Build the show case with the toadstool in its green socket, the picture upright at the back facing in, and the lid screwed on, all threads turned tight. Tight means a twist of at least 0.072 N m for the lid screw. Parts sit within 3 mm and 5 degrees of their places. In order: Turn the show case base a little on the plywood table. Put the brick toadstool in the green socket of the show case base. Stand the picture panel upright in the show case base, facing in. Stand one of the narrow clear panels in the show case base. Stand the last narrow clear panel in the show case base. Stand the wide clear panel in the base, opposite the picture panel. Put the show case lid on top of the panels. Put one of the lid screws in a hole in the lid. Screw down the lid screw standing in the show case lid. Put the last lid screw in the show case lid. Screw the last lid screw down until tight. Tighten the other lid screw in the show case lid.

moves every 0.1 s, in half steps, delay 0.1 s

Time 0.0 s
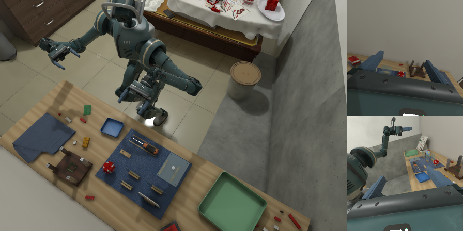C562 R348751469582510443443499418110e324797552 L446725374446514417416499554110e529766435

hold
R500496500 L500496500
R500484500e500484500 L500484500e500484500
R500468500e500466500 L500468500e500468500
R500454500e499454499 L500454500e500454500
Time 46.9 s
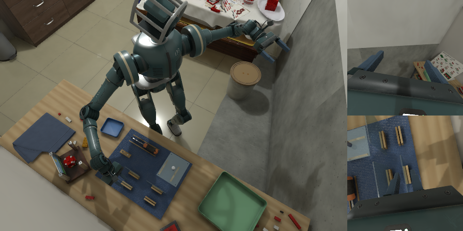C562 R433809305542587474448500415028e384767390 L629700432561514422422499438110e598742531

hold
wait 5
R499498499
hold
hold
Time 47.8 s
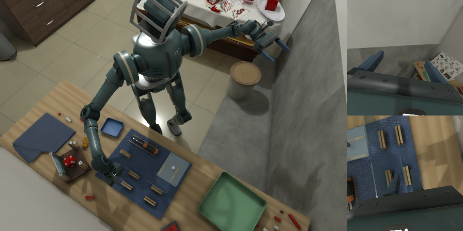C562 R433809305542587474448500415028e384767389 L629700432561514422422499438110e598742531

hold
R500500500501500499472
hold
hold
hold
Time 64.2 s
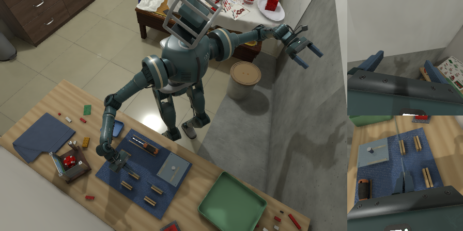C562 R443808320560571463447501415002e410775414 L668700424561514422422499438110e637742522

R500466500
R499456501
R495442503500504500500
R486432504500508500500
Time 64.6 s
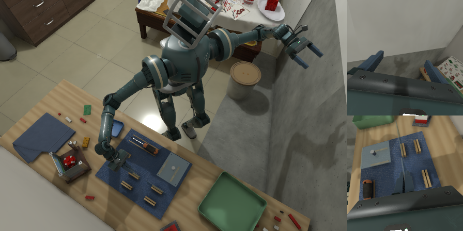C562 R442801320560571463446501416002e408772414 L668700423561514422422499438110e637742522

R469438508500518500500
R454450510500528500500
R440464514500536500500
R433474515500540500500
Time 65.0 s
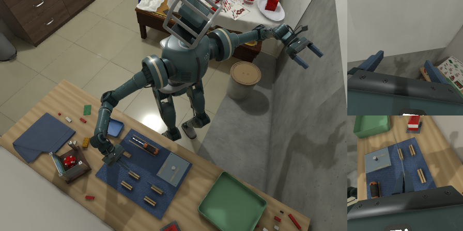C562 R435788321553571454434501425002e406771419 L668700424561514422422499438110e637742522

R426476517500544500500
R420474518500546500500
R417472518500548500500
R416472519500548500500
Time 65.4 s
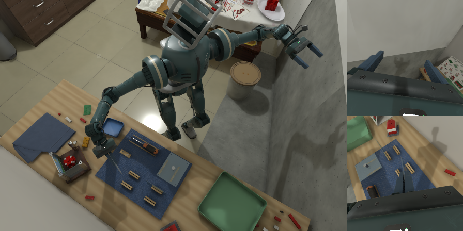C562 R418783325535571439413501451002e406773428 L668700424561514422422499438110e637742522

R418470521499548501500
R416470522499548501500
R415472523500548500500
R416476522500548500500
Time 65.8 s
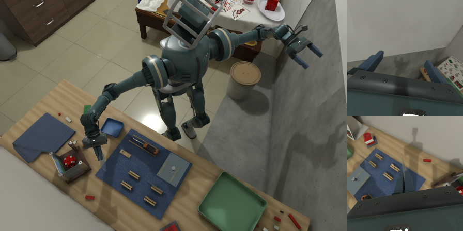C562 R400776330511571430401500484002e406773433 L668700424561514422422499438110e637742522

R416480522500548500500
R415482523500548500500
R415486526500548500500
R415488526500548500500
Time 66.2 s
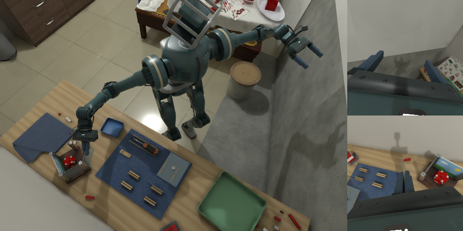C562 R382772335486571431402500520002e406772435 L668700424561514422422499438110e637742522

R415492526500550500500e500500494
R415494526500550500500
R417500528501548501500
R418502529501548501500
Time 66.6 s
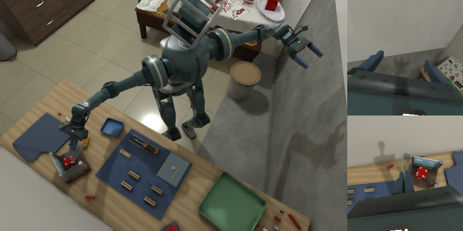C562 R364771341463571440415500553002e405771433 L668700424561514422422499438110e637742522

R421504529500546500500
R428504527500542500500
R440504522499534501500
R460504515499524501500
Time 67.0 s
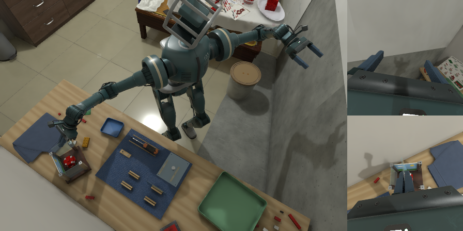C562 R348772347446571456437500577002e404769430 L668700424561514422422499438110e637742522

R481502507500512500500
hold
hold
hold
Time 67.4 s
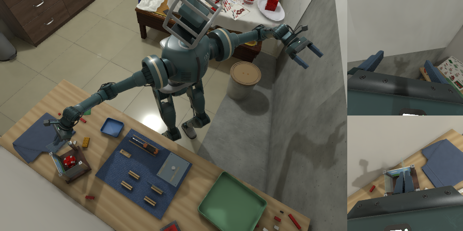C562 R344772349442571460443500582002e404769429 L668700424561514422422499438110e637742522

R485506508
R470514513
R464518516501502501500
R470518513
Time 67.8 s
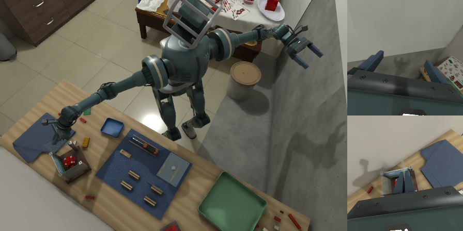C562 R339774351442571461443499582002e404769430 L668700424561514422422499438110e637742522

R479520508
R490520505
R497518503
R499516501
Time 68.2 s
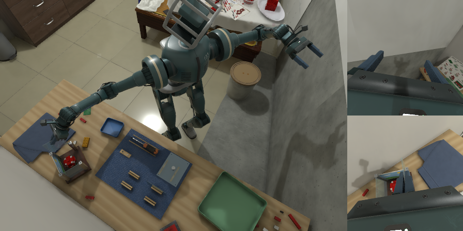C562 R336778352441571461444499583002e405770431 L668700424561514422422499438110e637742522

R500514500
R500510500
R500506500
hold
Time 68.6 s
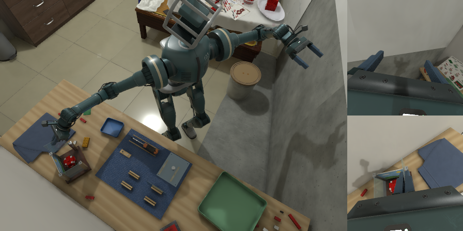C562 R336781352441571461443499582002e405771432 L668700424561514422422499438110e637742522

hold
hold
R500516500
R500534500
R499550501
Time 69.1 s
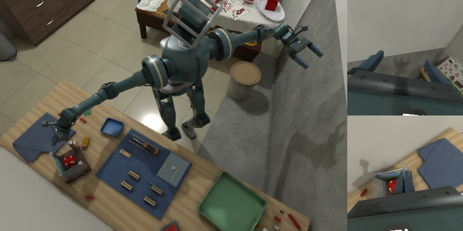C562 R336783352441571461443499582002e406772432 L668700424561514422422499438110e637742522

R499558501
R499562501
R499562501
R499556501
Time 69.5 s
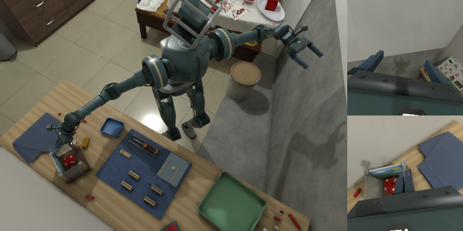C562 R336795352441571461443499582002e409776434 L668700424561514422422499438110e637742522

R499550501
R499536501
R499524501
R499512501
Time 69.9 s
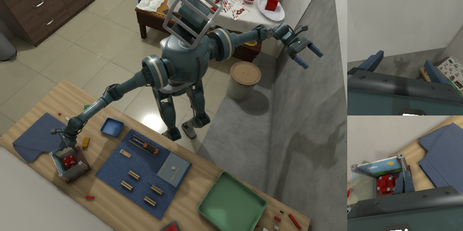C562 R336804352442571461443499582002e411778434 L668700424561514422422499438110e637742522

hold
hold
R499504501500500500526
hold
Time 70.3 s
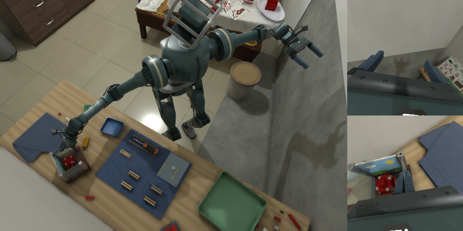C562 R336805352442571461443499582003e411779434 L668700424561514422422499438110e637742522

hold
R500498500
hold
hold
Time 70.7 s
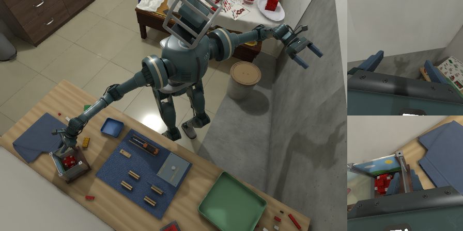C562 R336806353442571461443499582028e411779434 L668700424561514422422499438110e637742522

hold
hold
R500480500
R501458499
R511442494500496500500
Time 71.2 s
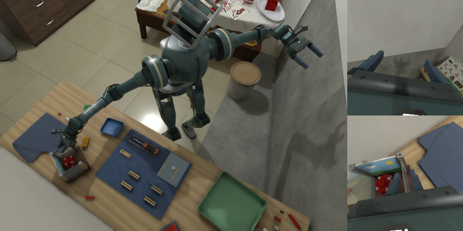C562 R336802353442571461443499582028e410777434 L668700424561514422422499438110e637742522

R522440490500490500500
R542452483500482500500
R559470475500474500500
R579488468500466500500
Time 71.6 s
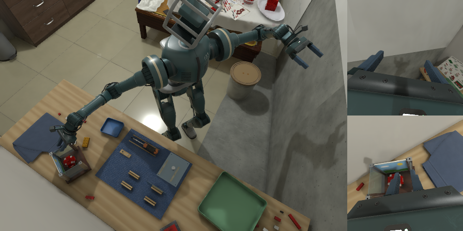C562 R344791349447571454434499575028e409775436 L668700424561514422422499438110e637742522

R593496462500458500500
R602500457500454500500e509510511
R609502455500452500500
R612502455500452500500
